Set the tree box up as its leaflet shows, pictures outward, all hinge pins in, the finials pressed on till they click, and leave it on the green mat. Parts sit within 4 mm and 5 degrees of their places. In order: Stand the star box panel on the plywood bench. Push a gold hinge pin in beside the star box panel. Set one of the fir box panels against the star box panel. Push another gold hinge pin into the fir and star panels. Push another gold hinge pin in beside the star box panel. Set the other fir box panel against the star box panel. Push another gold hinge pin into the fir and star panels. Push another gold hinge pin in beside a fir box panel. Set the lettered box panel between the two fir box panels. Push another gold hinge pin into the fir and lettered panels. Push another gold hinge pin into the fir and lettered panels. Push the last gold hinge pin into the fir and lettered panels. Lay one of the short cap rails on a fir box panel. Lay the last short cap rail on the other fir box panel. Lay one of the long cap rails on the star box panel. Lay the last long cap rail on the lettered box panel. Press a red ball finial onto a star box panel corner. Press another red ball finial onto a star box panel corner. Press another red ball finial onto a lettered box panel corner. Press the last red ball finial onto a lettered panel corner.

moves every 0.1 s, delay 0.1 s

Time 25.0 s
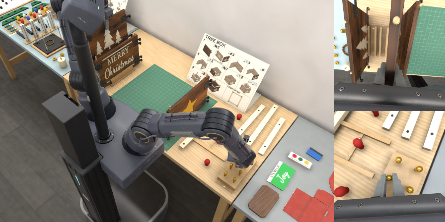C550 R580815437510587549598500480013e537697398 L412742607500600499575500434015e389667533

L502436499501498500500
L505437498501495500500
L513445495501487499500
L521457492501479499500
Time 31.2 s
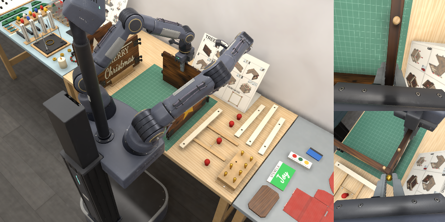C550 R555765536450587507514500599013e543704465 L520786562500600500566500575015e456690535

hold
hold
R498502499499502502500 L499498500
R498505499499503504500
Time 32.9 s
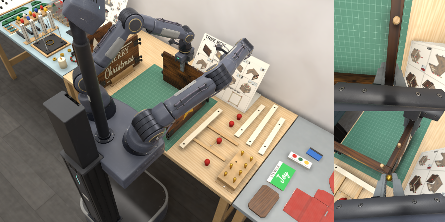C550 R555773536447584508518502598013e545709466 L521786562501600500566500575015e456690535

R499510499
R499507499
hold
R498500499
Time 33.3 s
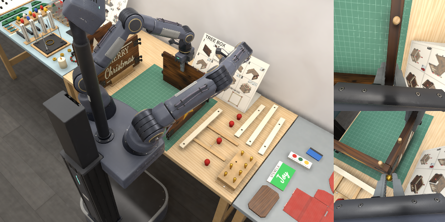C550 R555778536447584508518502598013e546711466 L521786562501600500566500575015e456690535

hold
hold
R498499499500500500517 L498500499500500500531
hold
hold
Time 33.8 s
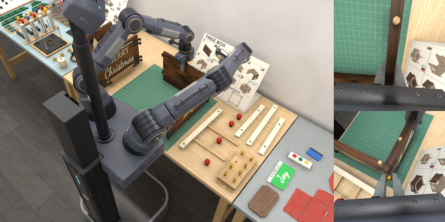C550 R555778536447584508518502598013e546711466 L521786562501600500566500575015e456690535

hold
L499500500
hold
hold
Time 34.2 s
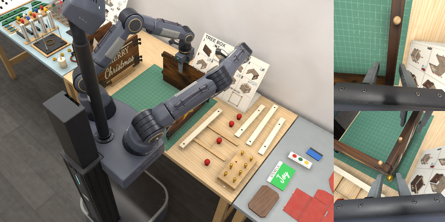C550 R555778536447584508518502598030e546711466 L521786562500600500566500575046e456690535

R499499500
R504496498 L499492500
R513490494 L499480500
R521486484500501500500 L499467499
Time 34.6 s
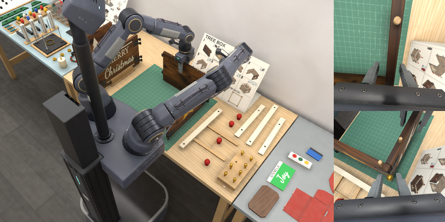C550 R557778536447584508518502598030e546711466 L521784563500600500566500575046e455689535

R524486472500503501500 L498458499
R524491460501506501500 L498459499
R521498451501508501500 L499469499
R520504445501509501500 L499481500
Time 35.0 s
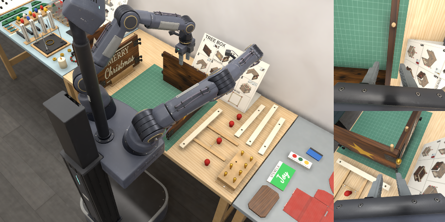C550 R565773525446584511522502598030e548709459 L521770562501600500566500575046e452685533

R519510445501509501500 L499491500
R518514446500509501500
R518517447500509501500
R517518448501508501500
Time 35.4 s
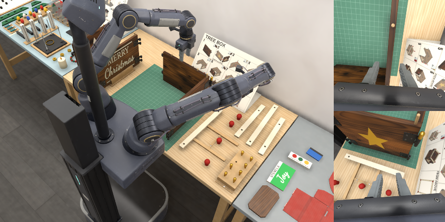C550 R574777502447583519535501594030e550704440 L521765562500600500566500575046e451684533

R518519447501508501500
R518517448501509501500
R518518447501509501500
R517518448501508501500
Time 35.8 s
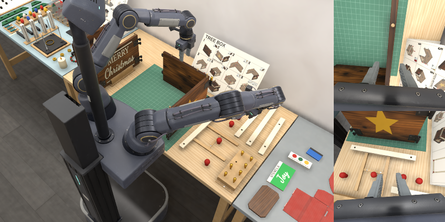C550 R582786479448581527547500588030e551706426 L521765562500600500566500575046e451684533

R518519447500509501500
R518518447500509501500
R518518447501509501500
R514521454501508501500
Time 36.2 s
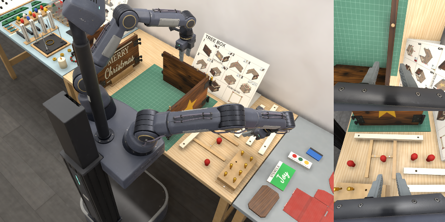C550 R590794457451580534558500581030e552711415 L521765562500600500566500575046e451684533

R507527464501507501500
R499528480500505500500
R493523495
R492513503
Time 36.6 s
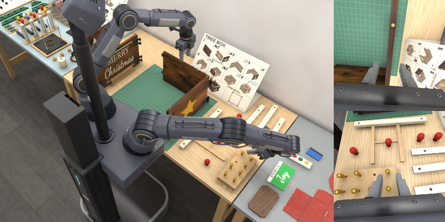C550 R593806441454579541566500575030e553720408 L521765562500600500566500575046e451684533

R495505503500500500500
hold
hold
hold
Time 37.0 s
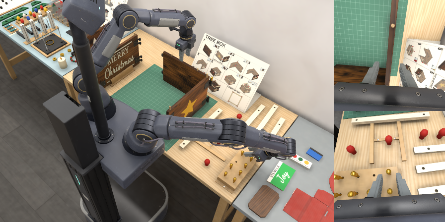C550 R592809442454579541566500575030e553720408 L521765562500600500566500575046e451684533

hold
hold
R498498500
hold
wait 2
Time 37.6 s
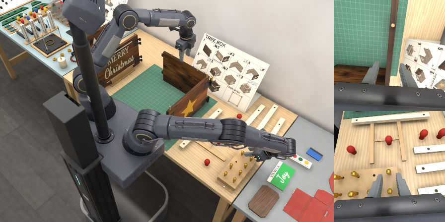C550 R592808442454579541566500575030e553720407 L521765562500600500566500575046e451684533

R495505503
R491511506
R490512507
R492510506
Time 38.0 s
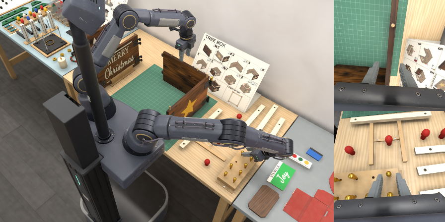C550 R589812444454579541566500575030e553721408 L521765562500600500566500575046e451684533

R493508505
R494506504
R496503502
hold
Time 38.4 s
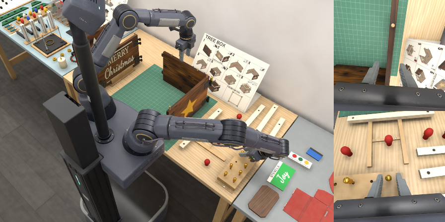C550 R588815446454579541566500575030e553721408 L521765562500600500566500575046e451684533

hold
R498499500500500500470
hold
hold
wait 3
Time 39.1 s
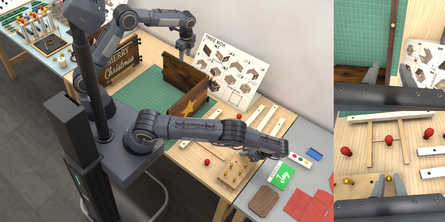C550 R587815446454579541566500575014e553721408 L521765562500600500566500575046e451684533

hold
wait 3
R499488500
R499477500
R499468500
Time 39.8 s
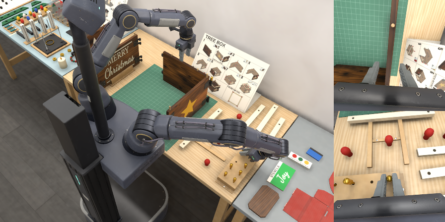C550 R588812446454579541566500575013e552718408 L521765562500600500566500575046e451684533

R497466503500499500500
R494467517500497500500
R489472534500494500500
R484484549500490500500
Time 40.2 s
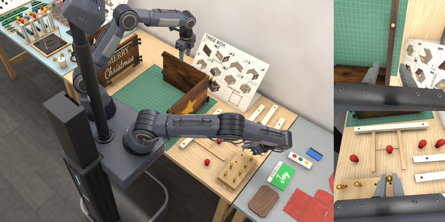C550 R587801449453579540565500576013e550711409 L521765562500600500566500575046e451684533

R482493558501488500500
R481499560500489500500
R481500559500489500500
R481499561500489500500
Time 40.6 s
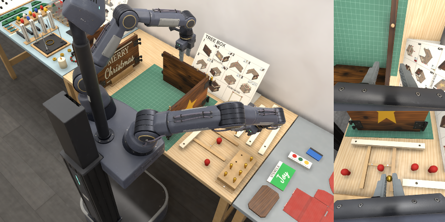C550 R580797475447579531551500586013e553710424 L521765562500600500566500575046e451684533

R481499562501488500500
R481499560501489500500
R481500561500488500500
R481499560500488499500
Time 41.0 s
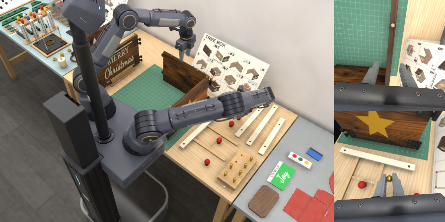C550 R573797498442578523537500593013e555714437 L521765562500600500566500575046e451684533

R481499559500489499500
R481500555500490500500
R480500549500491500500
R478501537501494500500
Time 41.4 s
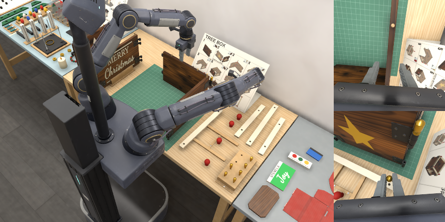C550 R566797523440579513521500598013e554723459 L521765562500600500566500575046e451684533

R478502524501497500500
R478502515
R479502510
R487500504
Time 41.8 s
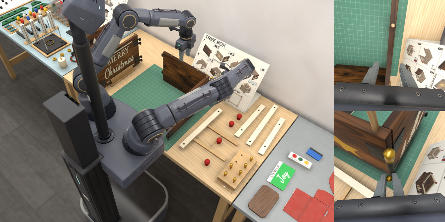C550 R557798535439579509515500599013e550726469 L521765562500600500566500575046e451684532

R495499501
hold
hold
R498504499499501500500
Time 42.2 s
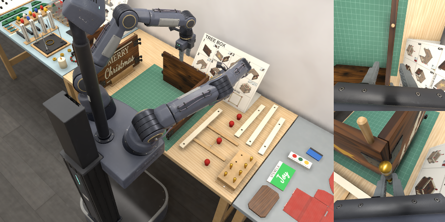C550 R555798537439579510515500599013e550725469 L521765562500600500566500575046e451684533

R498508499498502500500
R498509500498502500500
R499507500
R499504500
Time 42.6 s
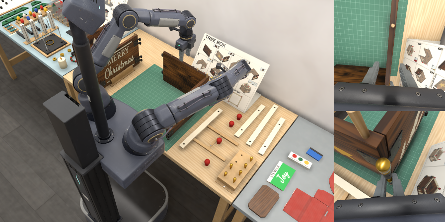C550 R554802537439579509517502598013e550727470 L521765562500600500566500575046e451684533

R499501499
hold
hold
R499503500
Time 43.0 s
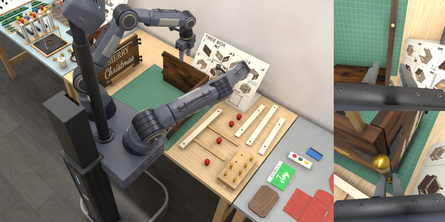C550 R554803537439579509517502598013e550727470 L521765562500600500566500575046e451684533

R499507500
R499510500
R498511499
R498512499
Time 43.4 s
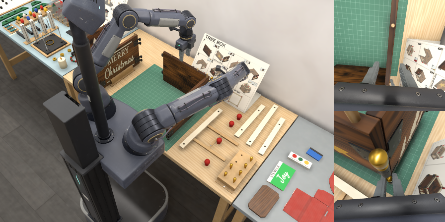C550 R554805537439579509517502598013e550729470 L521765562500600500566500575046e451684533

R499512499
R499511500
R499508500
R499503500
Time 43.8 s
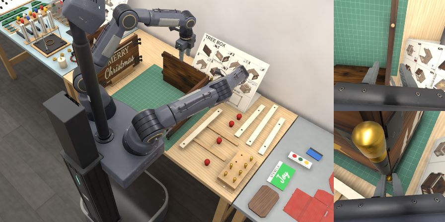C550 R554811537439579509517502598013e551733471 L521765562500600500566500575046e451684533

hold
hold
R498499499500500500517
hold
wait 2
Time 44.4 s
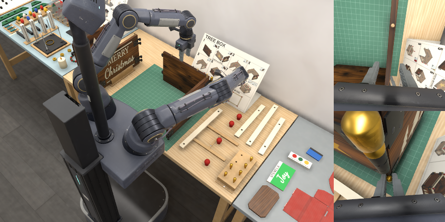C550 R554812537439579509517502598013e551733471 L521765562500600500566500575046e451684533

hold
R499499500
hold
hold
R504496497 L492498503500503500500
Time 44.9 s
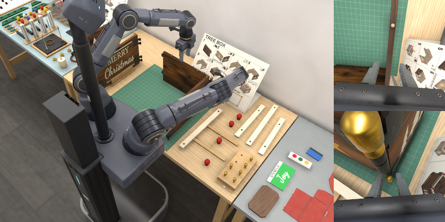C550 R554812537439579509517502598030e551733471 L521765562500600500566500575046e451684533

R514489494 L481497508500507500500
R523485485500503499500 L468496515500512499500
R528486476499509499500 L457495521500517499500
R531488464499515499500 L449493525500521500500
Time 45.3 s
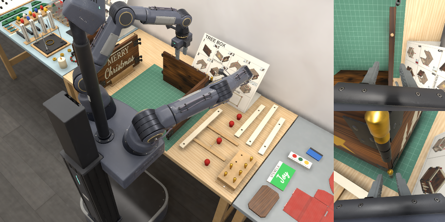C550 R562808532440579511521502598030e553731467 L512764567501600500576499565046e441679536

R531493456499520498500 L446492527500522501500
R532495451499523498500 L445492528500523501500
R532496450499524498500 L444493528500523500500
R531496451500524498500 L445493527500523500500
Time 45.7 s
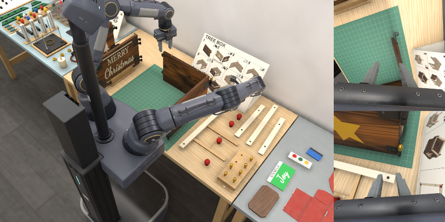C550 R574805516446580525545503589030e556724451 L492761578500600500591500541046e429674540

R532496449499524498500 L445493528500523500500
R533495449499524498500 L445493527500523501500
R533496450499524498500 L445493528500523501500
R534496449499524498500 L444493528500523500500
